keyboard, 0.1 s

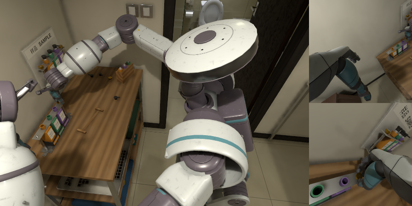R -566 789 815, 0 100 1, -64 -1 76, 16, tips 16 35 153, 34 74 155, 8 69 152. L -403 455 276, 0 100 0, 98 0 -20, 119, tips 22 14 152, 30 -130 154, 6 -130 154. Base. Camera 1761, 1 70 71, 100 -1 0

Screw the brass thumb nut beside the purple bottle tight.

R> thumb 0 -1 0 index 0 1 0 middle 0 1 0
